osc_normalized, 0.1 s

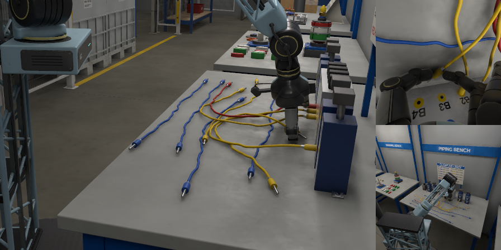R 776 -214 853, 25 21 -95, 28 92 27, 20, tips 0 -24 158, 30 124 157, 0 19 159, -30 122 159. Base. Camera 368 -1426 1293, 9 94 -33, 100 -8 4

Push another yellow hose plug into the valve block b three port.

[0.000, 0.000, 0.000, 0.000, 0.000, 0.000, 0.73, 0.000, 0.000, 0.000, 0.000, 0.000, 0.000, 0.000, 0.008, 0.003, 0.000, 0.000, 0.000, 0.000, 0.000, 0.000]
